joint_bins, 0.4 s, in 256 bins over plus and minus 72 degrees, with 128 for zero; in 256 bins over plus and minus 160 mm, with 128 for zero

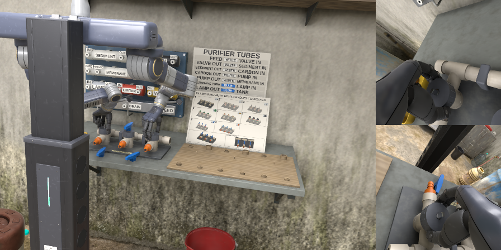R joints 14 71 -89 40 104 -102 -134, 492 -123 86, 0 0 -100, -94 33 0, 49, tips 15 16 125, 24 81 125, 6 79 125, -10 40 62, -21 39 56. L joints 16 31 -60 90 -11 -106 88, 488 125 84, 0 0 -100, -64 -77 0, 50, tips 15 -14 124, 23 -79 126, 6 -79 125, -10 -40 62, -21 -39 56. Torso joints 642. Base. Camera -1054 -599 582, 95 19 -26, 21 -97 7

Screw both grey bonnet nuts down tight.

163 118 131 166 127 168 203 92 128 128 128 128 127 128 128 129 128 128 128 126 128 129 126 181 119 100 149 154 178 41 92 128 127 128 128 129 127 128 129 128 128 128 126 128 128 126 128 128 128 128
